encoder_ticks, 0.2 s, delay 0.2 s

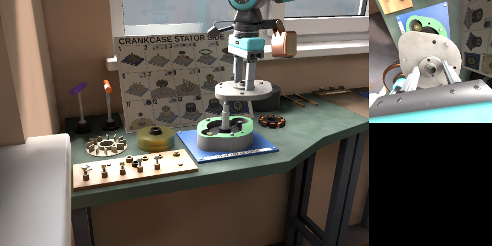R joints 21 -3 106 0 77 133, 583 -203 167, 0 0 -100, 44 -90 0, 57. Base. Camera 611 690 396, 14 -92 -36, -99 -14 -1
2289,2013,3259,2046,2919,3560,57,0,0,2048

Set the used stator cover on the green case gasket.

2250,2049,3223,2046,2920,3605,47,0,0,2048
